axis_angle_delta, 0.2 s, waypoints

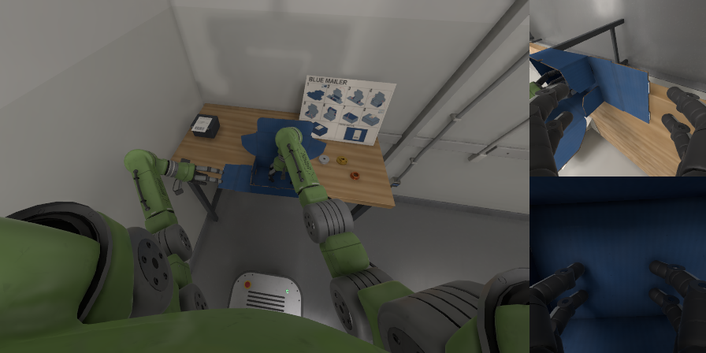R 565 -8 888, 1 1 -100, 0 100 1, 72, tips 18 -45 147, 18 44 147, -18 46 147, -18 -45 147. L 475 290 955, 31 -65 -69, 20 75 -63, 110, tips 18 63 146, 18 -63 147, -18 -63 147, -18 63 146. Base. Head 8 56. Camera 97 11 1578, 56 8 -83, 14 -99 0

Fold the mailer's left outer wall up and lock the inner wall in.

right position: -0.3 0.0 -1.7; rotation: -0.18 0.98 0.02 0.8; gripper: 7.5; thumb: 0.0 0.0 0.0; index: 0.0 0.3 0.2; middle: 0.0 0.1 0.0; ring: 0.0 0.6 0.1
left position: -2.2 1.6 -1.7; rotation: -0.49 0.38 0.79 18.1; gripper: 11.0; thumb: 0.0 0.0 0.1; index: 0.0 0.0 0.0; middle: 0.0 -0.1 0.0; ring: 0.0 0.1 0.0
base: 0.0 0.0 0.0
